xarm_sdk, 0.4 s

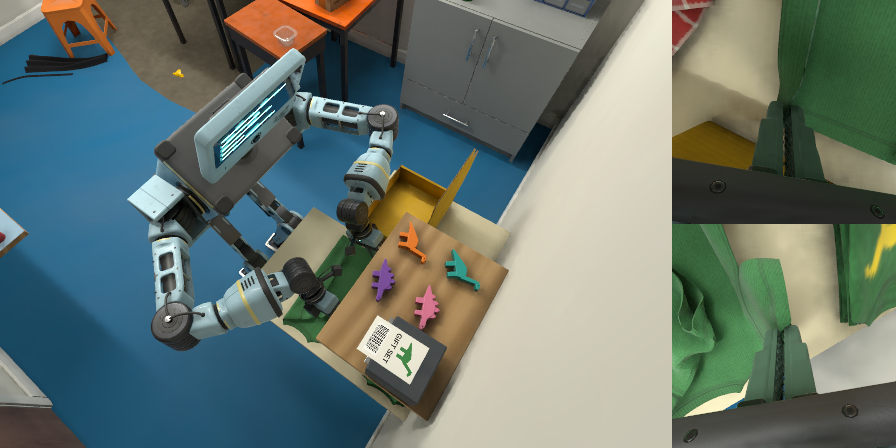R 612 -182 860, 49 1 -87, 87 -1 49, 4. L 588 63 800, 44 -1 -90, -90 -1 -44, 4. Base. Camera 801 -372 1936, -30 35 -89, 80 60 -3
right.set_servo_cartesian([612.5, -181.6, 859.9, 150.6, -0.8, 89.7])
right.set_gripper_position(28)
left.set_servo_cartesian([588.0, 63.2, 800.3, -153.8, -0.8, -90.0])
left.set_gripper_position(31)
base.move(0.0, 0.0, 0.0)

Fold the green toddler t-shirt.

right.set_servo_cartesian([600.2, -181.9, 861.7, 149.0, -0.9, 89.7])
right.set_gripper_position(7)
left.set_servo_cartesian([585.2, 62.8, 801.5, -152.2, -0.7, -90.0])
left.set_gripper_position(9)
